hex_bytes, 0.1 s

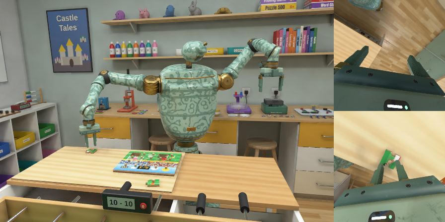R -463 502 1420, 1 100 -1, -87 0 -49, 34. L 587 196 1427, 0 100 0, 99 0 16, 110. Base. Camera 555, -1 21 98, 100 2 0

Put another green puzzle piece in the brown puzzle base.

7FD80785D80180181FB1C800800800800800800000800800800
